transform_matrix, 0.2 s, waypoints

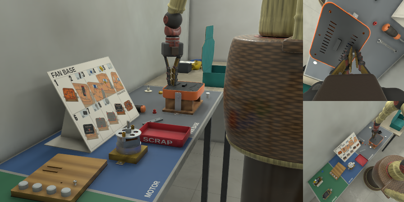R 539 -255 118, 0 0 -100, 73 68 0, 7. Base. Camera -88 995 414, 49 -83 -27, -86 -51 0
matrix: -0.681 0.733 0.003 0.539 0.733 0.681 0.001 -0.255 -0.002 0.003 -1.000 0.118; gripper: 0.007
base: 0.000 0.000 0.000

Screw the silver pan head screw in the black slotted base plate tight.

matrix: -0.579 0.815 0.002 0.539 0.815 0.579 0.002 -0.255 0.000 0.003 -1.000 0.117; gripper: 0.000
